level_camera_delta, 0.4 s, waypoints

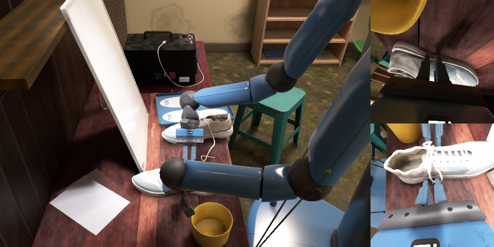R 21 783 813, -1 70 -71, -100 0 1, 15. L 2 780 697, 11 85 51, -98 17 -8, 16. Base. Camera 825, 1 60 80, 100 -1 0

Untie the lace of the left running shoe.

R500500498500500500500 L500502502 B500500500
